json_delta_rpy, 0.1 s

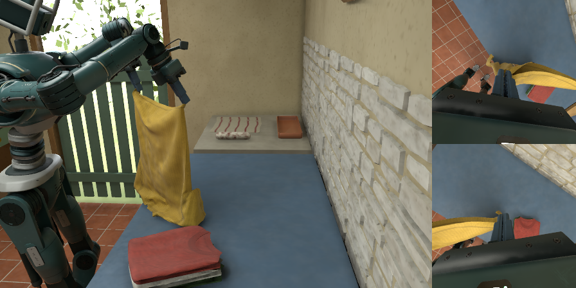R 555 -184 1227, 45 11 -89, 54 -82 17, 0. L 383 60 1228, 29 7 -95, 56 -82 11, 4. Base. Camera 594 -1273 1449, 4 95 -32, 100 -6 -4

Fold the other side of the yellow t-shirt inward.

{"right": {"position": {"x": -1.0, "y": 7.0, "z": -4.4}, "rotation": {"roll": 0.1, "pitch": 0.2, "yaw": 0.0}}, "left": {"position": {"x": -0.6, "y": 6.6, "z": -4.4}, "rotation": {"roll": 0.0, "pitch": 0.5, "yaw": -0.1}, "grip": 0.06}}
